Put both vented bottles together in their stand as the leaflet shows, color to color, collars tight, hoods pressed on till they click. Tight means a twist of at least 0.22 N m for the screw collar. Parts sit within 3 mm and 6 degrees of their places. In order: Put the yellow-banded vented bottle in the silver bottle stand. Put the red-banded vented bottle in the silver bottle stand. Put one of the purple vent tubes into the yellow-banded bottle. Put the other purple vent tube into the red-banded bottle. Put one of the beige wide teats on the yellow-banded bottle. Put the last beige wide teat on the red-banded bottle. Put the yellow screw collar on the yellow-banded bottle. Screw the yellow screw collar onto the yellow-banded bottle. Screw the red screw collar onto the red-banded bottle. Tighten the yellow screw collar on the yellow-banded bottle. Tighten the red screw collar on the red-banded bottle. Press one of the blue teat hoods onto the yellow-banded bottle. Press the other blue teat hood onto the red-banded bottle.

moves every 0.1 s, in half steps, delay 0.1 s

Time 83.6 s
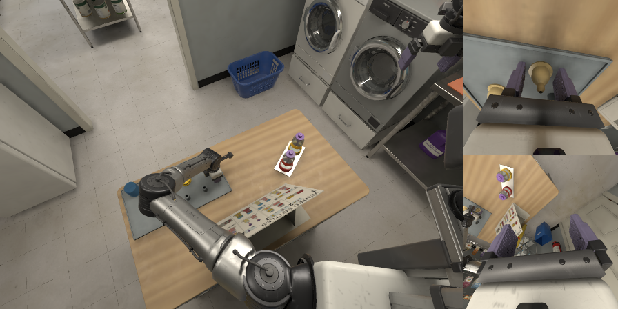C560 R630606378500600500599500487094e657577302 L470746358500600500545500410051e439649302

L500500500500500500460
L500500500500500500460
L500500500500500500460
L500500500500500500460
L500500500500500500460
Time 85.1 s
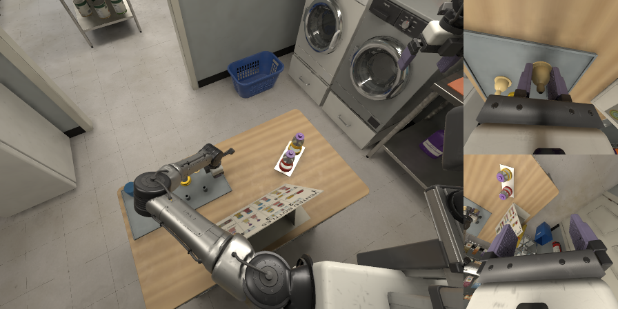C560 R630606378500600500599500487094e657577302 L476735360500600500545500411029e438644302

L595456535
L601464535e549494556
L603464535e553488557
L602464537
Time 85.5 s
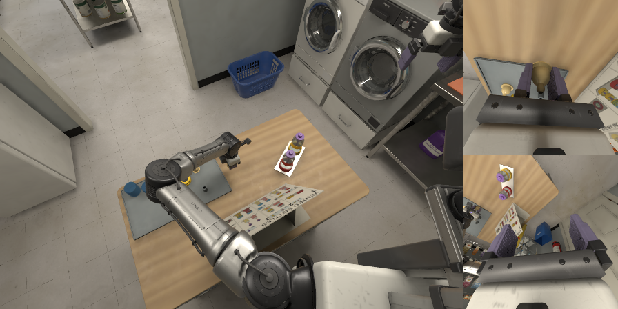C560 R630606378500600500599500487094e657577302 L496726367500600500545500410029e448642313

L601466535
L601466535
L601466535
L601466535e576486551
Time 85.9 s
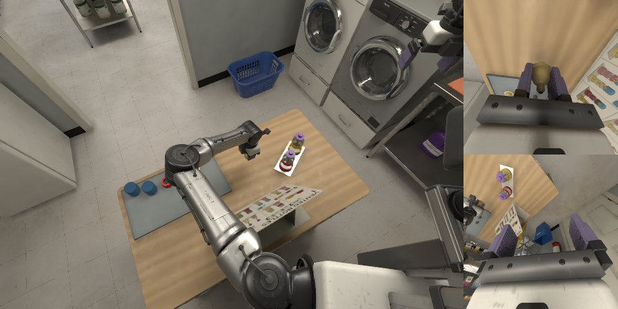C560 R630606378500600500599500487094e657577302 L517719375500600500545500411029e461642324

L603464535e579488547
L602464537e582490542
L601466535e586492539
L601468535e589492534
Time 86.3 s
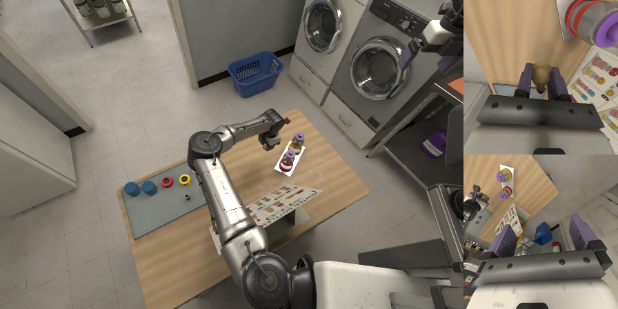C560 R630606378500600500599500487094e657577302 L539711382500600500545500411029e479639334

L601464535e591492529
L604462537e599490525
L601468535
L596474532
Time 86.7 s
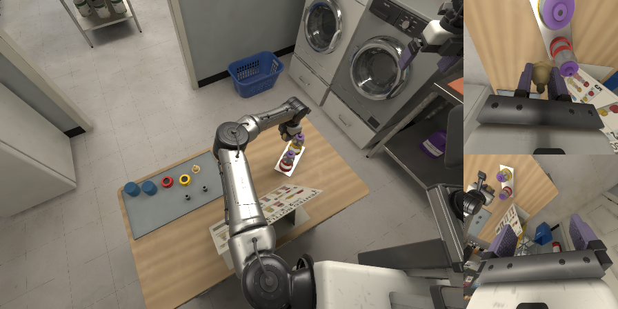C560 R630606378500600500599500487094e657577302 L560704390500600500545500410029e500638339

L586486531
L561504522
L536518512
L514522505
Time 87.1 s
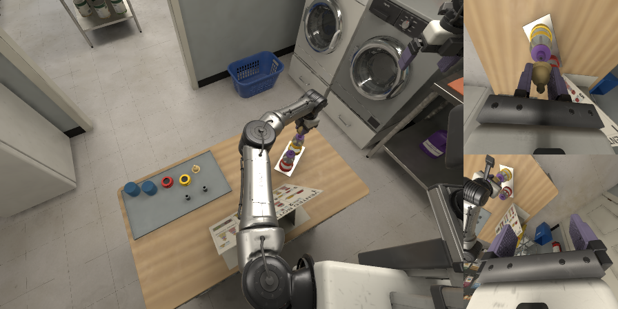C560 R630606378500600500599500487094e658577302 L574704395500600500545500410029e516640340

L502520501
L498514500
L498510500
hold
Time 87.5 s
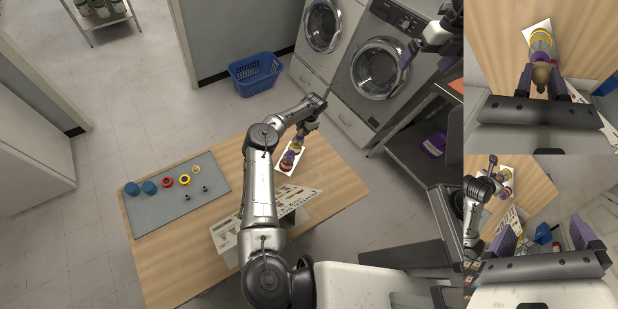C560 R630606378500600500599500487094e658577302 L574707395500600500545500410029e517642340

hold
hold
L498510500
L498522500
L498528500
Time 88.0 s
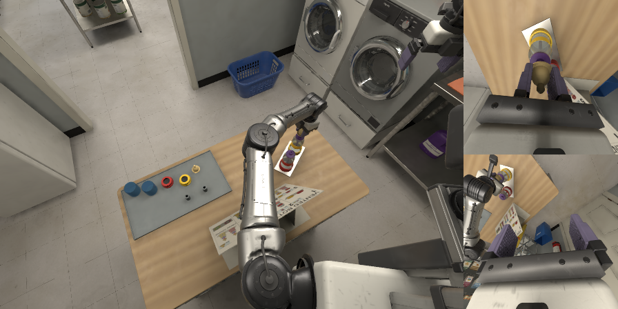C560 R630606378500600500599500487094e658577302 L574708395500600500545500410029e517643340

L500526500
L500522500
L500516500
L500510500
